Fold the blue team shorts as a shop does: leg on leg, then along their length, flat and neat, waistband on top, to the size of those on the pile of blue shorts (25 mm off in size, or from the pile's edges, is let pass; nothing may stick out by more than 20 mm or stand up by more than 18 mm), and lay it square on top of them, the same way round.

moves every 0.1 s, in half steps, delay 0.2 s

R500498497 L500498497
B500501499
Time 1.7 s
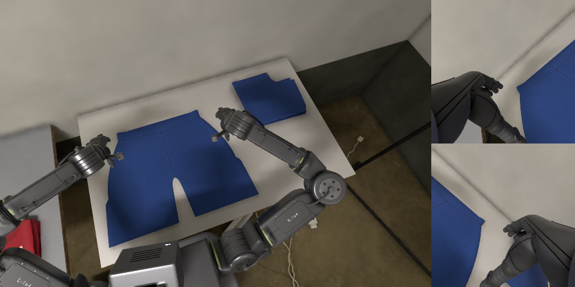C567 R508707355500600500467500595080t513490603i518589604m503590605r489590602l476588586e578679293 L409708331500600500533500406081t513510603i518411604m503410605r489410602l476412586e366658252

B499503495
R497498497 L497500497 B499506491
B499508489
B499507490
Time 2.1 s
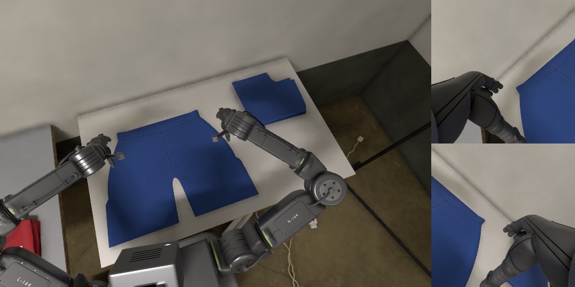C567 R509707354500600500469500595080t513490603i518589604m503590605r489590602l476588586e578679290 L410708331500600500532500405081t513510603i518411604m503410605r489410602l476412586e365658253

B499504494
hold
hold
hold
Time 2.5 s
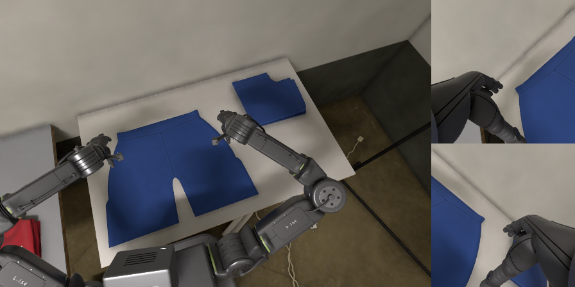C567 R509707352500600500470500596080t513490603i518589604m503590605r489590602l476588586e578679287 L409708331500600500530500405081t513510603i518411604m503410605r489410602l476412586e364658254

hold
hold
hold
hold
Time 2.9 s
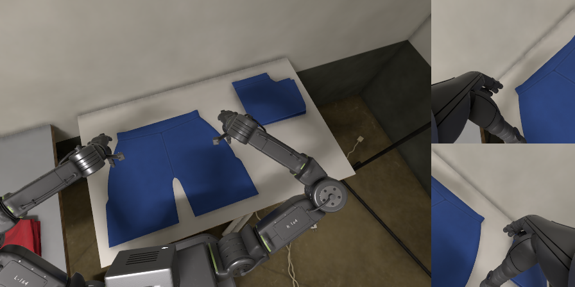C567 R510707353500600500470500596080t513490603i518589604m503590605r489590602l476588586e578679288 L410708331500600500530500405081t513510603i518411604m503410605r489410602l476412586e364658254

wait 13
R496500496t500502501i500498501m500497500r500497500l500498501 L499500499t500498501i500502501m500503500r500503500l500502501
R492500494500498500500t500508501i500492501m500492500r500492500l500494503 L497502500500502500500t500492501i500508501m500508500r500508500l500506503
R482504489500494500500t500511501i500488501m500488500r500488500l500492504 L494504505501506501500t500489501i500512501m500512500r500512500l500508504
R475506485500492500500t500512500i500488500m500488500r500488500 L492506510500510503500t500488500i500512500m500512500r500512500
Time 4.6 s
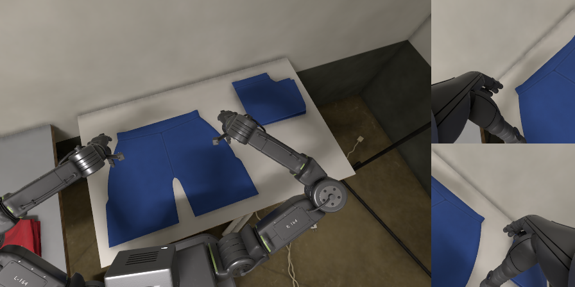C567 R510707352500600500470500595080t513491604i518588605m503588605r489588602l476587586e578679288 L410708331500600500530500404081t513509604i518412605m503412605r490412602l476413586e364658254

R464510478500488500500t500512500i500489500m500488500r500488500l501494503 L489510515501514504500t500488500i500511500m500512500r500512500l501506503
R456512475500486500500t500505500i500498500m500499500r500494500l501494502 L488512519501516504500t500495500i500502500m500502500r500506500l501506502
R445516469499482501500t501521499i500489500m500493500r500494500l500492502 L485516522503520506500t501479499i500511500m500507500r500506500l500508502
R435518464499480501500t500504500i500496500m500496500r500497500 L483518526501524507500t500496500i500504500m500504500r500503500
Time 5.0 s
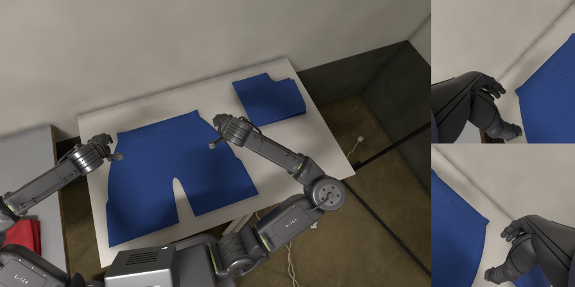C567 R504709349500600500464500593054t513506604i518573606m503573605r490572602l477577591e576677289 L408710334498600500522501402055t513494604i518427606m503427605r490427602l477423591e363660255

R426524459499476501500t501513499i500494500 L481520530501528507500t500486499i500507500
R419526455500474503500t499494500i500501500m500498500l500499500 L480524534502530509500t499506500i500499500l500501500
R415528453500472503500 L480526534502532509500
R416526452500472503500 L480526534501532510500
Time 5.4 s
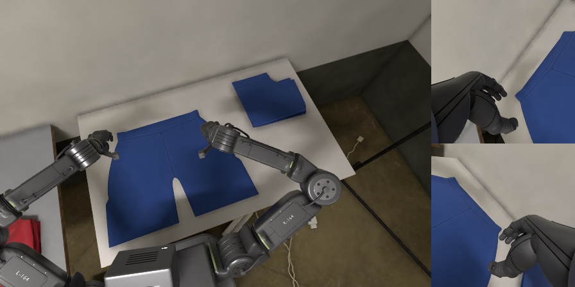C567 R493713344500600499453501588040t513516604i518567606m503570605r490570602l477571592e574675292 L406713339494600501508501400039t513484604i518433606m503431605r490430602l477428592e362663257

R416526452499472501500t500497500 L480526534501532510500
R418526451499472501500 L480526534502532509500e499524517
R416528449500472503500 L481526533502534509500
R419528449500472503500 L483526532502532509500
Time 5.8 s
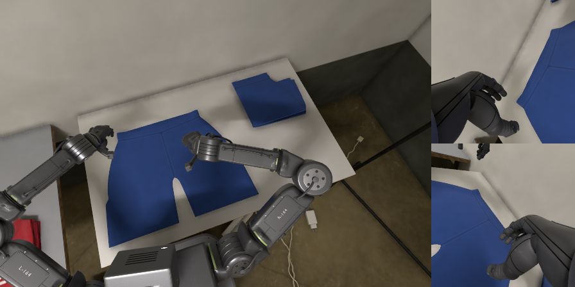C567 R478718335499600499438501579046t512510604i518568606m503569605r490570602l477571592e567672297 L402718346488599503488501401046t512490604i518432606m503431605r490430602l477429592e360668259

R420530448500472503500 L484526530502532509500
R422530447499472501500e436482536 L483528529502530509500
R422530447499472501500e430484536 L484530528502530509500
R423528445499472501500e432488535 L484530528502530509500
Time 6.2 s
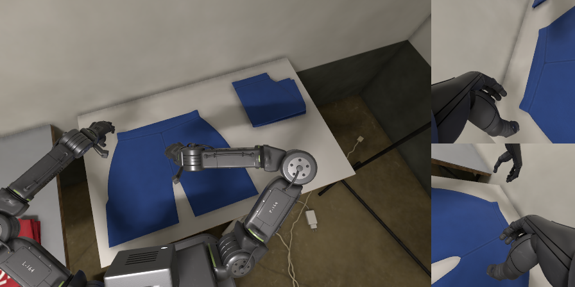C567 R463723326499600498426500567046t513510604i518568606m503569605r490570602l477571592e557668304 L399723352484598507468501405047t512490604i518432606m503431605r490430602l477429592e360673262

R426530445499472501500e429494535 L486528526504528507500
R428530444500472503500e426498532 L487528525504528507500
R429532443500474503500e425500530 L489530521504526507500
R431532441497474503500e422506527 L491532519503526506500
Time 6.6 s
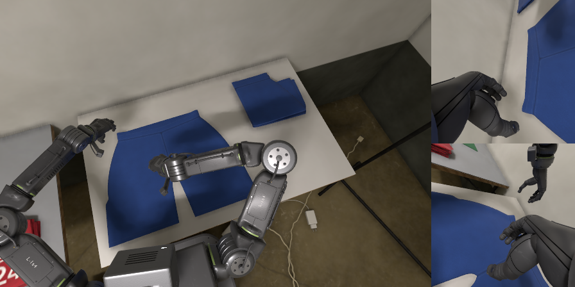C567 R450729317499600497415501553046t513510604i518568606m503569605r490570602l477571592e544666310 L395729358481597511451500413047t512490604i518432606m503431605r490430602l477429592e360678266

R432532440497472503500e422508524 L492532518504524504500
R435532440499472501500 L492532518504524504500
R438534437499472501500 L493532517504522504500
R439534436499474501500 L492534515504522504500
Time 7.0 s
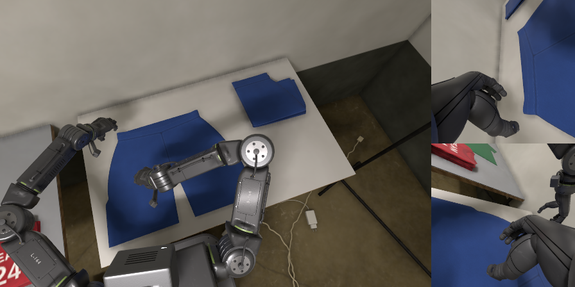C567 R437735306499600496407501538046t513510604i518568606m503569605r490570602l477571592e530666315 L393735362479596516437500422047t512490604i518432606m503431605r490430602l477429592e361684268

R439534436499474501500 L495534512506520503500
R441534435499474501500 L495534512506520503500
R442534433499472501500e419522506 L497532511506520503500
R444534432499472501500e419522500 L497534511504520502500
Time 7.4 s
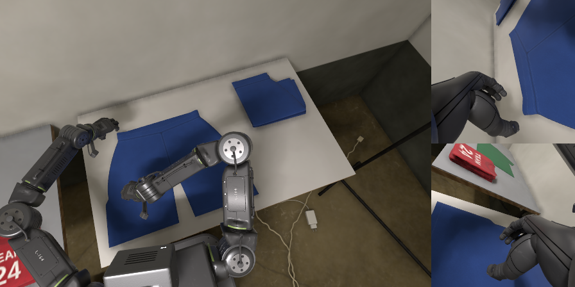C567 R426741295500600495402501522046t513510604i518568606m503569605r490570602l477571592e516669318 L392741365480596521427500431047t512490604i518432606m503431605r490430602l477429592e361690271

R445534434499474501500e419526497 L499534511504518502500
R447536432499474501500e422530495 L500536508504518502500
R447536432499474501500e421530490 L500536508506518503500
R450536432499474501500e424534488 L500536508506518503500
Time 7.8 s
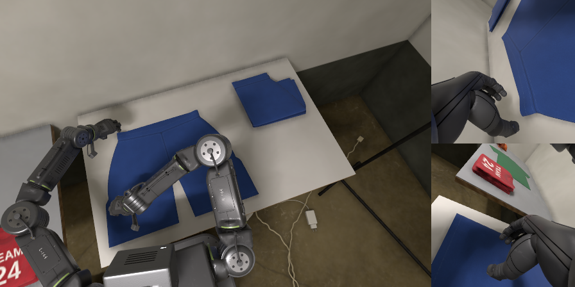C567 R414748282501600494400501503046t513510604i518568606m503569605r490570602l477571592e497674317 L391748368482595527419501442047t512490604i518432606m503431605r490430602l477429592e362698273

R451532437499474501500e435552494 L501532507504518504500
R456530443499476501500e449570500 L501530504503516503500
R464526449499480501500e457578501 L501526504503514503500
R471522456500484503500e467570500 L501522504504512502500
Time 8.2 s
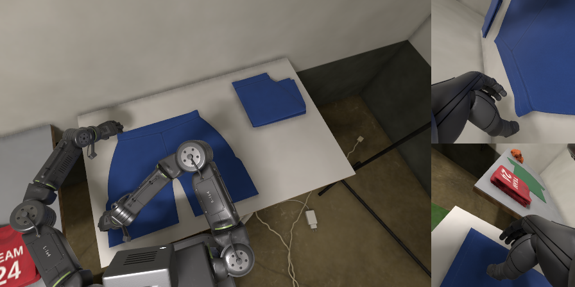C567 R406754271502600494401501488046t513510604i518568606m503569605r490570602l477571592e487679316 L391754370483594531413500450047t512490604i518432606m503431605r490430602l477429592e364702274

R475516463500488503500e472556496 L503516503503510500500
R482514471499490501500e482546498 L501512501501508501500
R487508480499492501500e487536498 L503508500501506501500
R494506487e494526500 L503504500
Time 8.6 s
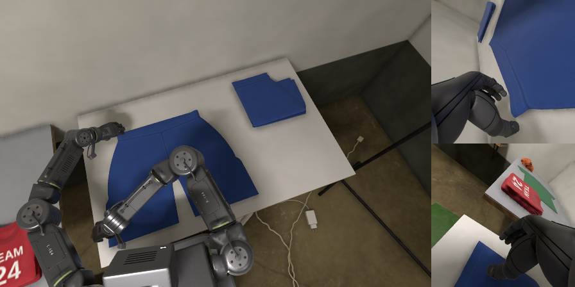C567 R400758264502600494402500479046t513510604i518568606m503569605r490570602l477571592e479691315 L391758371485593534410501457047t512490604i518432606m503431605r490430602l477429592e365706275

Re497518500
L501500499
hold
hold
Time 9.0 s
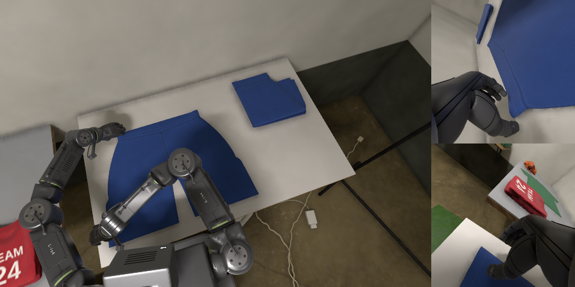C567 R398759262502600493403500476046t513510604i518568606m503569605r490570602l477571592e478696315 L391759371485593534409500459047t512490604i518432606m503431605r490430602l477429592e366708276

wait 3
R504498499 L504496496
hold
L504496496
R503498497
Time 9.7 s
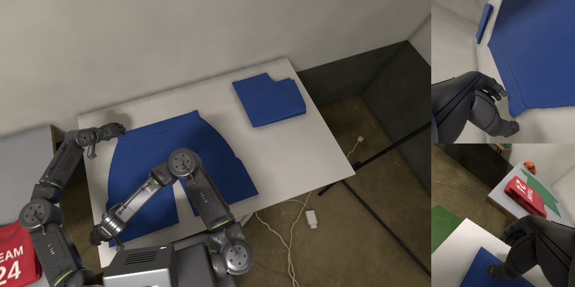C567 R398759262502600493403500476046t513510604i518568606m503569605r490570602l477571592e478696315 L391759371485593534409500459047t512490604i518432606m503431605r490430602l477429592e366708276

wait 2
R501502499e501508501 L501500499500502500500
R501506499501498499500e503518503 L501504499
R501510499e503526503 L503508497500502497500
R503514500e503530503 L503512497502502496500
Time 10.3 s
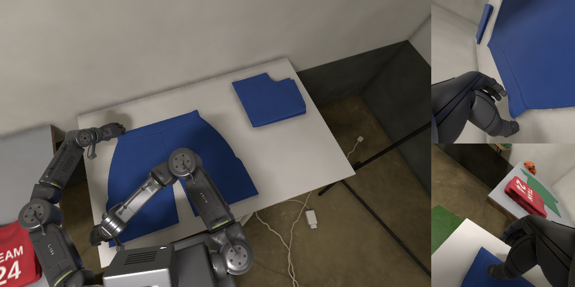C567 R399759262502600493403500476046t513510604i518568606m503569605r490570602l477571592e478697315 L391759371485593534409500459047t512490604i518432606m503431605r490430602l477429592e366708276

R501516499500500497500e501534501 L503516497503502494500e503510500
R501518499e500534500 L501516499503504494500e506514500
R503520497500500497500e500534500 L501516499503504494500e506522497
R503518497e501532499 L501516499503504494500e506524497
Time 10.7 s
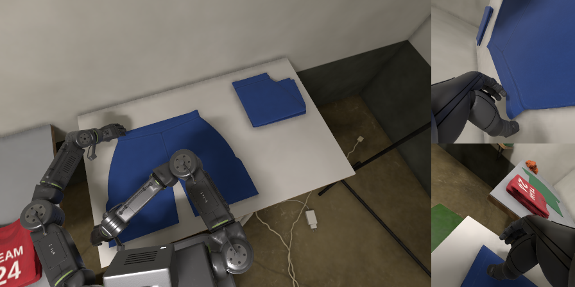C567 R399761262503600494403501475046t513510604i518568606m503569605r490570602l477571592e478702315 L391761371488593535408503460047t512490604i518432606m503431605r490430602l477429592e366709276

R503514500501500499500e501530499 L503514497503502494500
R501510499501500499500e501526499 L503508497
Re501518499
hold
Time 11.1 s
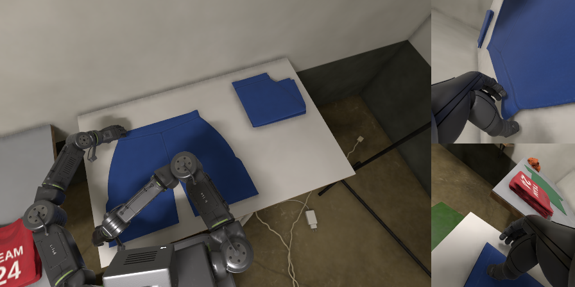C567 R399765262504600494403503475046t513510604i518568606m503569605r490570602l477571592e478707315 L391765371492592537408507462047t512490604i518432606m503431605r490430602l477429592e366713275

L503498497500500500500
hold
hold
R504500499 L503500500
R504502499
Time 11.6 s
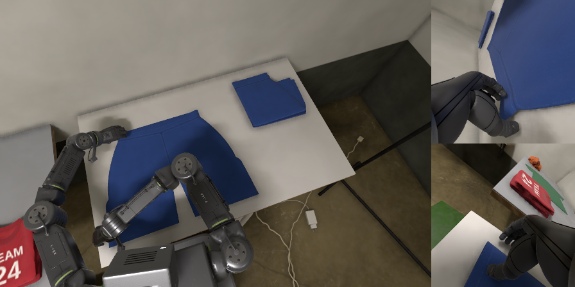C567 R399766262505600494403503475046t513510604i518568606m503569605r490570602l477571592e478710315 L391765371493592538408508462047t512490604i518432606m503431605r490430602l477429592e366713275

R504504499 L503502500
R501506499 L503504500
R501506499 L501504501
R501506499 L501504501
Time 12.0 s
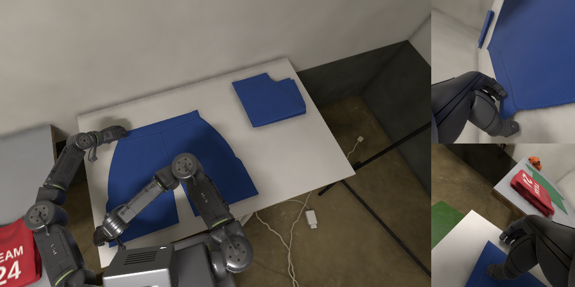C567 R399766262505600494403503475046t513510604i518568606m503569605r490570602l477571592e478710315 L391766371493592538408508462047t512490604i518432606m503431605r490430602l477429592e367713276

R503504497 L501504499
R503504497 L501504499
R503504497 L503504500
R503506497 L503504500
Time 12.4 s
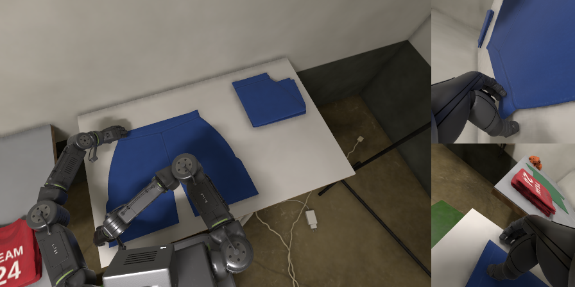C567 R399768262505600494403503475046t513510604i518568606m503569605r490570602l477571592e478711315 L391767372493592538408508462047t512490604i518432606m503431605r490430602l477429592e367714276

L503504500
R503506500 L500504500
L501504501
R503504500 Li500499500
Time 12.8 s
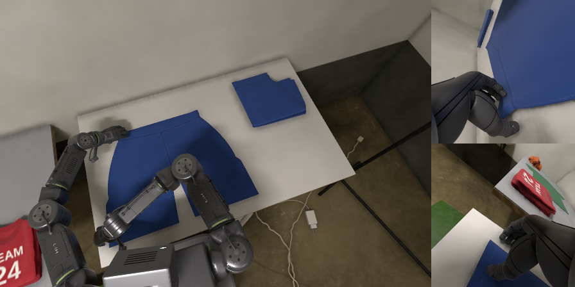C567 R399768261504600494403503475046t512510604i518568606m503569605r490570602l477571592e478711315 L391768372493592538408508462047t512490604i518432606m503431605r490430602l477429592e368715277

Lt501500500
L501504499
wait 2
Rt500503500i500497500m500498501r500497500l500498500 Lt502497501i500502500m500503500r500503500l500502500
R506504500500500500500t500505500i500495500m500496501r500495500l500496500 L504504502499500501500t502495500i500505500m500505500r500505500l500504500
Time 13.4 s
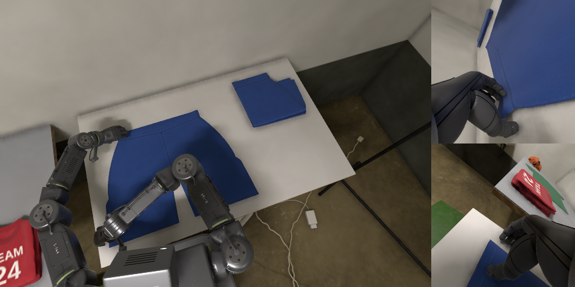C567 R399768262504600494403503475046t512510604i518568606m503569605r490570602l477571592e478711315 L391768372492592538408508462047t511490604i518431605m503431605r490430602l477429592e369715277

R508504500500500503500r500495500l500496500 L507504502498498504500m500505500r500505500l500504500
R510506502498500504500t500505500i500495500m500495500r500495500l500496500 L510506502497498506500t501495500i500505500m500505500r500505500l500504500
R510506502497500506500t500504500i500494500m500495500r500495500l500496500 L510506502497498506500t501496500i500505500m500505500r500505500l500504500
R510506502t500504500i500494500m500495500r500495500l500496500 L508504500t500496500i500505500m500505500r500505500l500504500
R510504502t500504500i500494500m500495500r500495500l500496500 L507506502t500496500i500505500m500505500r500505500l500504500
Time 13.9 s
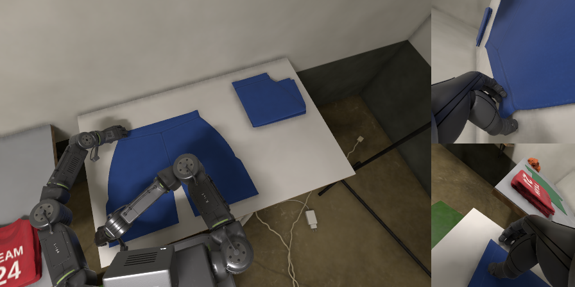C567 R399768262502600494403501475038t512514604i518563606m503566605r490564602l477567592e480712315 L392768372490593537408506462038t512486604i518435605m503436605r490435602l477433592e369715277

R510504502t501503500i500494500m500495500r500495500l500496500 L507506502t500496500i501505500m500505500r500505500l500504500
R507504502t501503500i500494499m500495500r500495500l500495500 Lt500496500i501505500m500505500r500505500l500505500
R507506502t501503500i500494499m500495500r500495500l500495500 L506504500t500496500i501504500m500505500r500505500l500505500
R508504500i500494500m500495500r500495500l500495500 L507506502t500496500i500504500m500505500r500505500l500505500
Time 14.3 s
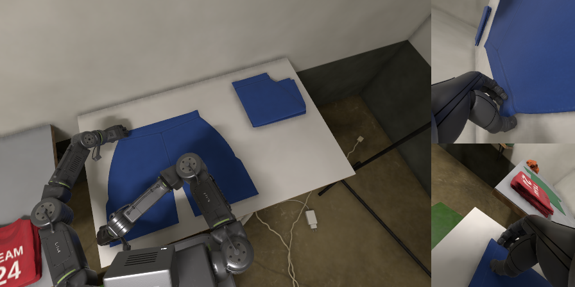C567 R401768262501600493403499475025t512520604i518555606m503559605r490558602l477561592e482712316 L393768373490593536408505461027t513482604i517441605m504443605r490442602l477439592e370714278

R508504500t500502501m500495500r500495500l500495500 L507506502t500495500i500504500m500505500r500505500l500505500
R508504500t500502501i500496500m500495500r500494500l500494500 L507504502t500495500i500504500m500505500r500505500l500506500
R510506502t500502501i500494500m500495500r500494500l501494500 L507504502t500495500i501504501m500505500r500505500l500506500
R510506502t501504500i500494500m500495500r500494500l501494500 L507506502t500495500m500506500r500505500l501506500
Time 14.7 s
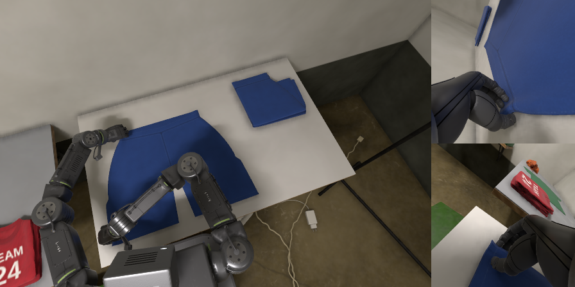C567 R402768262501600493403499475017t512523604i518550606m503554605r490553602l476556592e482712317 L394768373489593536408505461020t513478605i517444605m504448605r490447602l476444592e371714279

R510504502t501504500i500494500m500495500r500494500l500494500 L507506502t500495500i501504500m500506500r500505500l501506500
R508506503t501504500i500493498m500495500r500494500l500494500 L507506502t500494500i500506500m500506500r500505500l500506500
Ri500492498m500495500r500494500l500494500 L506506500t500493500m500506500r500506500l500506500
Rt500504500m500495500r500494499l500494500 Li500505500m500506499r500506500l500506500
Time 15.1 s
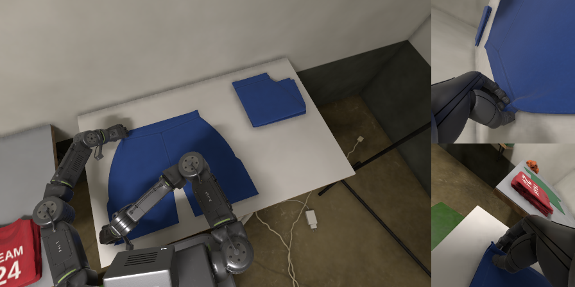C567 R403768262501600493403499475008t512526604i518546606m503548605r489546603l477549592e483712317 L395767374489593536408504461010t513475605i517449605m504454606r490453602l477451592e371714279

R503504500t500501500i499498500m500494500l500495500 L501506499t500486496i500505498m500504498
Rt500501500m500494500 Lt503468486i499516493m501508495r500503500l500504499
Rt500503499i499497499 Lt506456473i499524488m501512492
Rt502521493i499488495m501495497 Lt508455469i499525486m501515491
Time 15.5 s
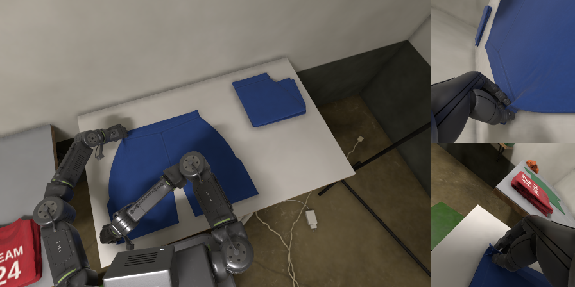C567 R404768263501600493403499475004t513527605i518543606m503544606r489540602l476542592e484712318 L396767374489593536408504461004t513473606i517452606m503460606r490460603l477458592e372714279

Rt504537482i498480490m501491494 Li501524487
Rt507546470i496475484m502488491
Rt507546470i495476485 Lt507458470
Rm503486492
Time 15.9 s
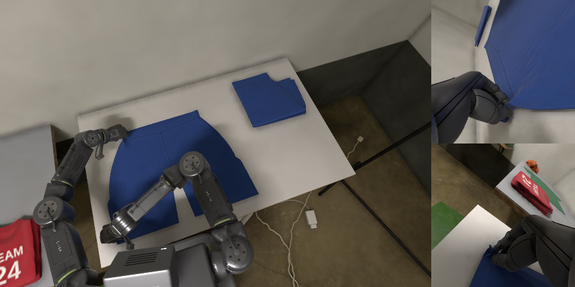C567 R404768263501600493403499475001t513527605i519540605m503542606r489539602l476540592e484712318 L396767374489593536408504461000t513468604i517454605m504458606r489461603l477461591e372714279

R501504499m503486492
Rt507543471i496474484
R501502499 L501504499
R503498500 L501500499
R504488502501502499500 L501496499501502501500
R506476500t507543471r500499500 L503490500
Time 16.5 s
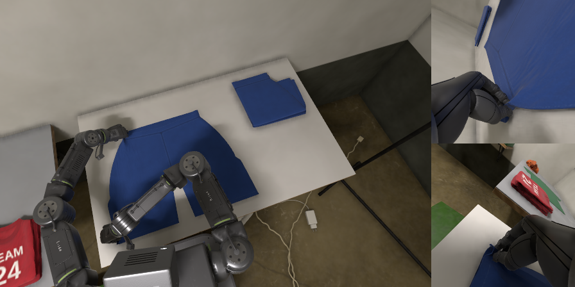C567 R404768263501600493403499475000t513530604i518542605m502543606r489539602l476540592e484712318 L396767374489593536408504461000t512467604i517454605m503458606r489461603l477461591e372714279

R507464499m502485491 L504480499
R508456500 L507472499501500501500
R510452502 L507468499503500503500
R513448502 L508470500
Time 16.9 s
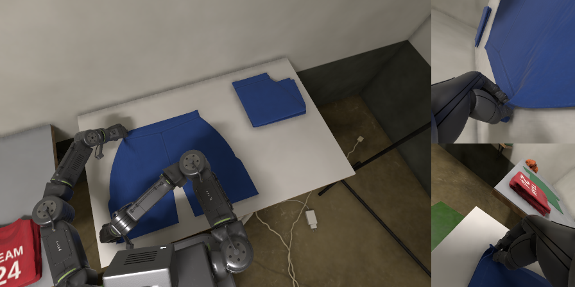C567 R404764263502600494403500476000t513530604i518542605m503543606r489539602l476540592e484710318 L396766374489593536408504462000t513467604i517454605m503458606r489461603l477461591e371713279

R513448502m501484491 L508468500
R515450502 L510470499501498501500
R517450504 L511470501
R520450504 L513470502503500503500
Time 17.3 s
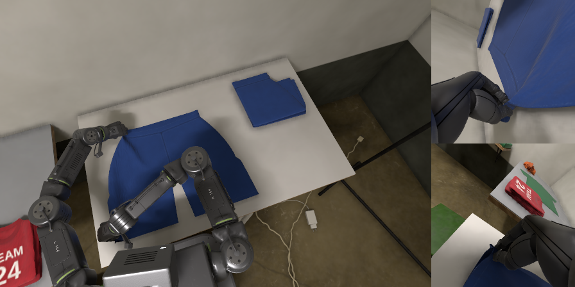C567 R406756264501600494403500476000t513530604i518542605m504543606r489539602l476540592e486705319 L397761375488592537408503462000t513467604i517454605m503458606r489461603l477461591e370710279

R520452504 L513470502
R520456504e518470505 L514474501
R517464504e518476505 L511478501
R514474504e518482505 L510484499
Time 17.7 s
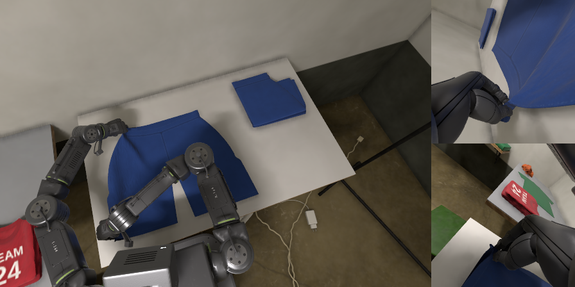C567 R409747265501600494403500476000t513530604i518542605m503543606r489538602l476540592e489700321 L399756375487591538408502462000t513467604i517454605m503458606r489461603l477461591e370707279

R510484502 L507490499e506494503
L504494499
R503496497
hold
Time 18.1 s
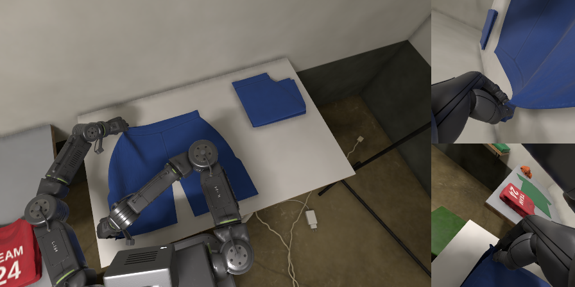C567 R411742266501600494403500476000t513530604i518542605m503543606r489538602l476540592e492696321 L400753375486591538408502462000t513467604i517454605m503458606r489461603l477461591e370706279

hold
hold
hold
R504494499497500500500 L504492499503500500500
R506488500 L504488499
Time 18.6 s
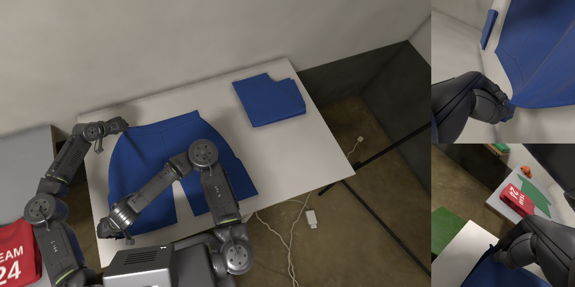C567 R411741266502600494403500476000t513530604i518542605m503543606r489538602l476540592e492695321 L400752376486591538408502462000t513467604i517454605m503458606r489461603l477461591e370705280

R508482500 L506484500
R511478501500498500500 L508484500
R517472504 L511482501501500501500
R521466505 L514478501
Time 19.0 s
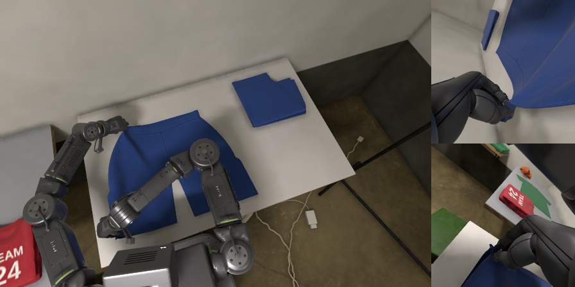C567 R412739266502600493403500476000t513530604i518542605m503543606r489538602l476540592e493694321 L401751376487591539408503462000t513467604i517454605m503458606r489461603l477461591e370704279

R528460507 L518476502501500501500
R532454509 L522472504503500500500
R539450510 L524470505504500502500
R543448512 L527468506
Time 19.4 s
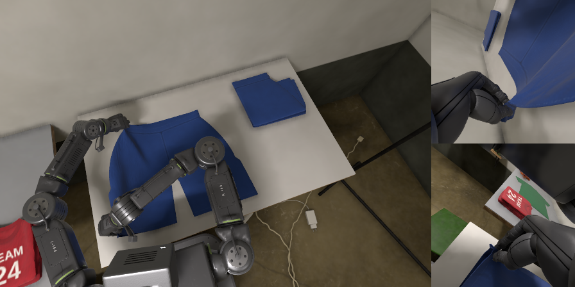C567 R416733267502600493403500475000t513530604i518542605m503543606r489538602l476540592e496692322 L403747377486591540408502462000t513467604i517454605m503458606r489461603l477461591e371703280

R547448514 L528468507503498503500
R549450515 L529470506
R552452515 L531470507
R553454517 L531472507501500501500
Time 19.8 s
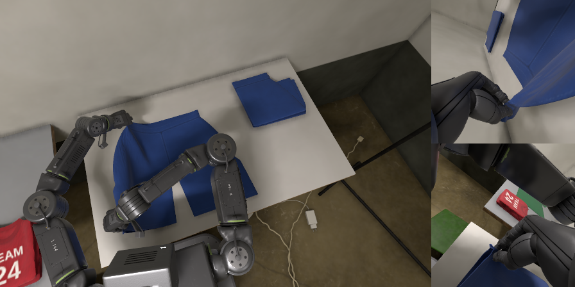C567 R424724270501600493403500475000t513530604i518542605m503543607r489538602l476540592e504687323 L408742378485590541408502461000t513467604i517454605m503458606r489461603l477461591e373700281

R553458517 L534474507503500503500
R556460517 L535474509
R559462517 L535476509504500502500e528484516
R559464517 L535478509e529484514
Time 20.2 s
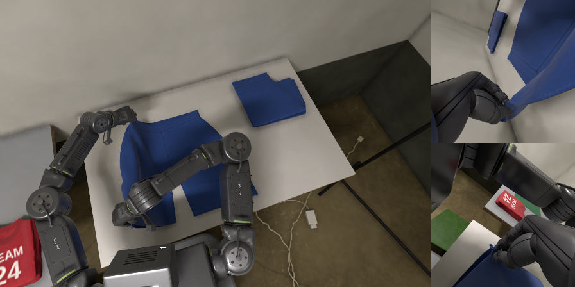C567 R433716273501600493403499475000t513530604i518542605m503544607r489538602l476540592e515685324 L413737380483589542408501461000t513467604i517454605m503458606r489461603l477461591e376697283

R560468519 L535480509504500502500
R560470519 L538482509
R561474520e571504487 L538484509503500503500
R563476519 L538484509
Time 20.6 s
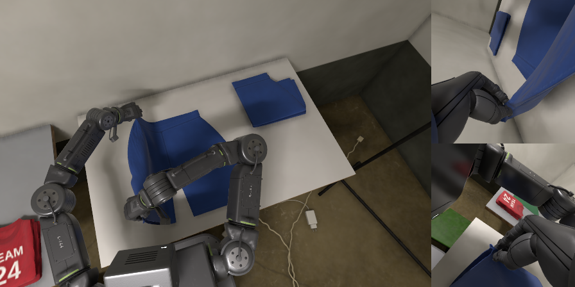C567 R445709278501600493403499475000t513530604i518542605m503544607r489538602l476540592e529685322 L420733382483588544408501461000t513467604i517454605m503458606r489461603l477461591e382694286

R564480520 L538486509504500502500
R564482520e574506474 L538488509
R563486519e575498467 L536490510503498500500
R559488517e570500467 L535492509501498501500
